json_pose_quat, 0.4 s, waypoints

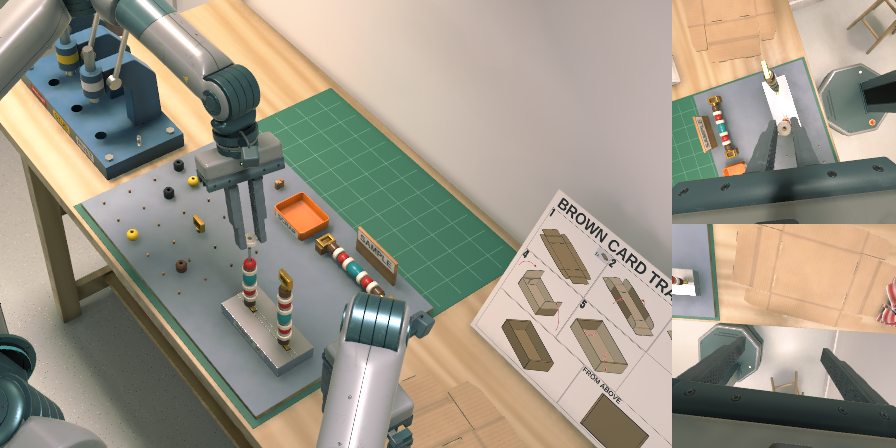R 463 -440 272, 0 0 -100, 0 -100 0, 128. L 543 -11 225, -2 -26 -97, -100 9 0, 23. Base. Camera -8 -986 1480, 40 54 -74, 84 -54 5
{"right": {"position": [0.463, -0.440, 0.272], "rotation": [0.001, -1.000, 0.000, 0.001], "gripper": 0.128}, "left": {"position": [0.543, -0.011, 0.225], "rotation": [0.098, 0.669, -0.731, 0.089], "gripper": 0.023}, "base": [0.000, 0.000, 0.000]}

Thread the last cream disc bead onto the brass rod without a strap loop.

{"left": {"position": [0.542, -0.012, 0.214], "gripper": 0.000}}
